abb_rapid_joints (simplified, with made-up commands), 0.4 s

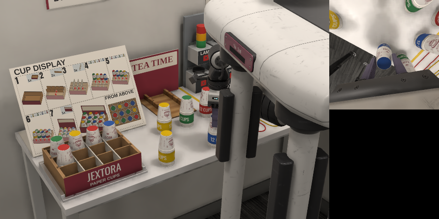R joints 63 93 -89 140 -88 87 15, 550 39 98, 1 1 -100, 88 -47 0, 44. Torso joints 632. Base. Camera -751 534 869, 86 -21 -47, -25 -97 -1
MoveAbsJ [63.4,93.1,-89.3,140.2,-87.7,87.5,14.8], v10, fine, tool0;
g_MoveTo 43.6;
Set_torso [631.5];
Set_base [0.0,0.0,0.0];

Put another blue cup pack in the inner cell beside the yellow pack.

MoveAbsJ [63.0,94.2,-86.4,140.0,-84.8,88.5,15.0], v30, fine, tool0;
g_MoveTo 38.9;
Set_base [0.1,0.0,0.0];
